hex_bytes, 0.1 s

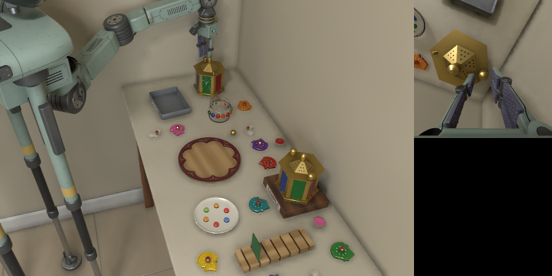R 11 853 1524, 0 100 0, -68 0 73, 34. Base. Camera 1775, 1 66 75, 100 -2 0

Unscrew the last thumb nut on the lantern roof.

80380581B800800800B88800800800
